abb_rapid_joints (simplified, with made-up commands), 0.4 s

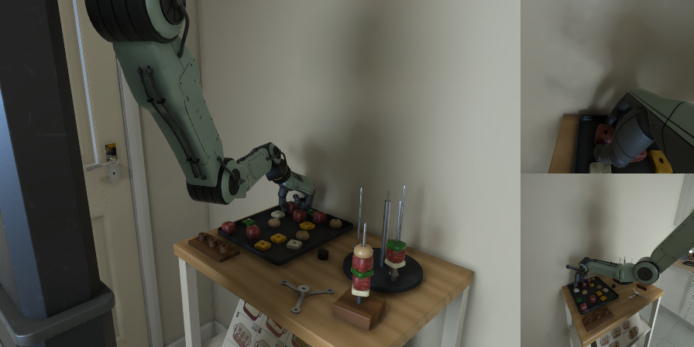R joints -27 26 63 -24 -55 70, 730 276 28, 16 30 -94, 88 -47 0, 27, tips 19 24 149, 19 88 150, 8 52 89, -13 48 80. Torso joints 791. Base. Camera -253 -614 584, 65 69 -32, 73 -69 -1
MoveAbsJ [-26.6,26.4,63.0,-24.3,-54.7,69.7], v10, fine, tool0;
g_MoveTo 27.1;
Set_thumb [19.3,24.1,149.0];
Set_index [19.5,88.5,150.4];
Set_middle [8.2,52.0,89.4];
Set_ring [-13.2,48.5,79.9];
Set_torso [790.9];
Set_base [0.0,0.0,0.0];

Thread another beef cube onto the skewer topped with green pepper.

MoveAbsJ [-26.7,26.3,63.2,-24.3,-54.7,69.7], v10, fine, tool0;
g_MoveTo 23.2;
Set_thumb [19.3,28.1,149.0];
Set_index [19.5,83.5,150.4];
Set_middle [7.4,52.2,89.4];
Set_ring [-13.2,48.5,80.0];
Set_base [0.1,0.0,0.0];
